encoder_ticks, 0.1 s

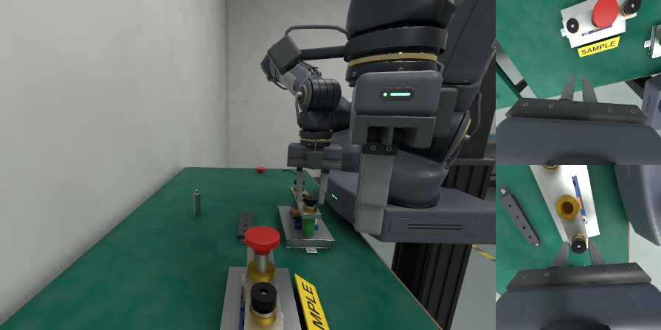R joints -29 68 48 94 -59 69 -156, 278 183 117, 0 0 -100, -98 21 0, 37. L joints 50 3 10 103 -18 61 -54, 302 486 217, 0 0 -100, -35 -94 0, 15. Torso joints 508. Base. Camera 413 696 314, 2 -97 -23, -100 -2 1
1720,2817,2589,3117,1378,2835,269,37,2622,2087,2160,3220,1843,2746,1429,15,508,0,0,2048

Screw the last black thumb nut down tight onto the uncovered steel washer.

1720,2818,2591,3115,1380,2837,257,37,2622,2087,2160,3220,1843,2745,1429,15,508,0,0,2048
